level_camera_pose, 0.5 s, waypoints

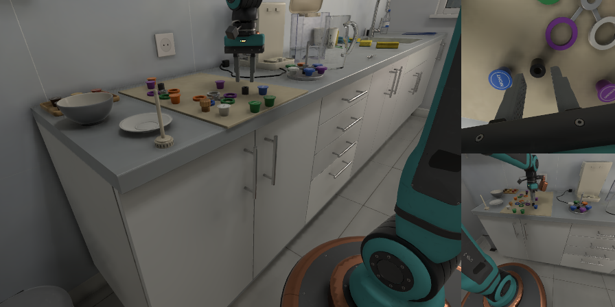R 39 177 819, 1 100 0, -98 1 22, 33. Camera 1085, -1 47 88, 100 3 0
R510544455501600500402501522033

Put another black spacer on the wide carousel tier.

R510551455500600500402500522033
